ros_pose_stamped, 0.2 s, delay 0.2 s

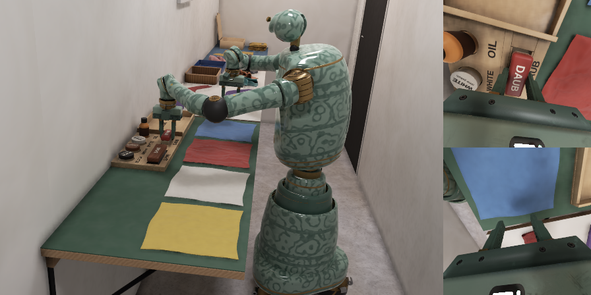R 377 -184 115, 1 1 -100, 100 0 1, 54. L 595 173 48, 0 0 -100, -100 0 0, 35. Base. Camera 219 1847 674, 8 -93 -36, -99 -11 6
right_pose: {position: {x: 0.3772, y: -0.1843, z: 0.1155}, orientation: {x: 0.708, y: 0.707, z: 0.006, w: 0.002}}
right_gripper: {position: 0.0544}
left_pose: {position: {x: 0.5945, y: 0.1731, z: 0.0478}, orientation: {x: -0.708, y: 0.706, z: 0.001, w: 0.001}}
left_gripper: {position: 0.0351}
base: {forward: 0.0000, left: 0.0000, turn_left: 0.000}

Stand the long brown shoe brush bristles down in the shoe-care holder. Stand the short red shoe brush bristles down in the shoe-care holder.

right_pose: {position: {x: 0.3773, y: -0.1845, z: 0.1154}, orientation: {x: 0.708, y: 0.707, z: 0.006, w: 0.002}}
left_pose: {position: {x: 0.5941, y: 0.1731, z: 0.0373}, orientation: {x: -0.708, y: 0.706, z: 0.000, w: 0.001}}
left_gripper: {position: 0.0302}
